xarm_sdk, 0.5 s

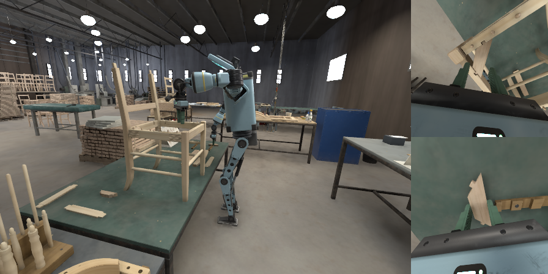R 294 -507 606, 0 2 -100, -13 99 2, 34. L 261 667 1072, -1 0 -100, 69 -72 0, 43. Base. Camera -144 1683 1253, 23 -94 -24, -97 -25 2
right.set_servo_cartesian([293.9, -506.7, 606.4, 179.0, 0.2, -172.7])
right.set_gripper_position(265)
left.set_servo_cartesian([260.8, 666.9, 1072.0, -179.8, 0.3, 43.8])
left.set_gripper_position(334)
base.move(0.0, 0.0, 0.0)

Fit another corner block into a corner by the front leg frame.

right.set_servo_cartesian([293.8, -511.0, 616.4, 179.6, 0.0, -172.7])
right.set_gripper_position(2)
left.set_servo_cartesian([261.9, 665.5, 1073.2, -179.7, 0.2, 43.8])
base.move(0.0, 0.3, 0.0)
